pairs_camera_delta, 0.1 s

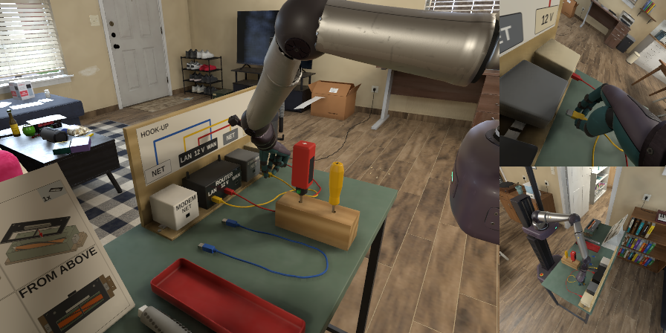R 60 17 1031, -8 86 50, 65 -34 68, 9, tips 14 33 125, 24 56 126, 6 58 125, -10 43 56, -22 42 51. Base. Camera 1261, -2 -90 -43

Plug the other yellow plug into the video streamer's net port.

position x=-9 y=-2 z=+6 rotation rx=+0.0 ry=-0.1 rz=+0.4 grip=-9 thumb thumb_x=+3 thumb_y=+19 thumb_z=-6 index index_x=-3 index_y=-12 index_z=-5 middle middle_x=+0 middle_y=-7 middle_z=-3 ring ring_x=+0 ring_y=-1 ring_z=+0 little little_x=+0 little_y=+0 little_z=+0 | base forward=+0 left=+0 turn_left=+0.0
